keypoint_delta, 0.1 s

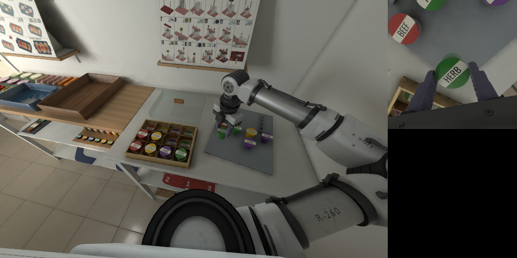R 127 428 364, 1 100 0, 56 0 -83, 48. Base. Camera 533, 0 76 65, 100 0 0

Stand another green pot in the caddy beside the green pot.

R451496497503500496498500504 B500500500
